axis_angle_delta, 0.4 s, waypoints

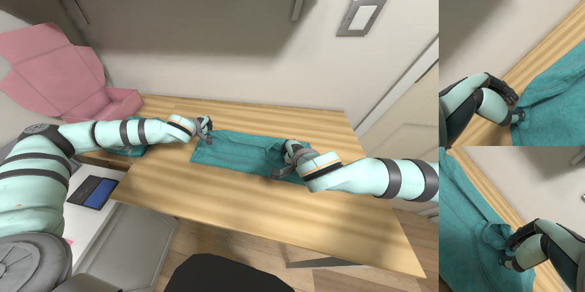R 510 -90 35, 27 3 -96, 96 12 27, 19, tips 13 24 105, 18 55 105, 3 55 106. L 579 201 28, 29 -8 -95, -96 -3 -29, 19, tips 13 -24 104, 18 -55 105, 3 -55 105. Base. Camera 178 24 442, 62 21 -76, 26 -96 -5

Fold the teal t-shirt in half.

right position: -1.3 0.0 0.1; rotation: -0.13 0.94 0.30 6.6; gripper: 2.9; thumb: 0.0 -0.6 0.0; index: 0.0 0.5 0.0; middle: 0.0 0.5 0.0
left position: -1.3 0.3 0.1; rotation: 0.22 0.93 -0.28 6.8; gripper: 3.0; thumb: 0.0 0.6 0.0; index: 0.0 -0.6 0.0; middle: 0.0 -0.6 0.0
base: 0.0 0.0 0.0
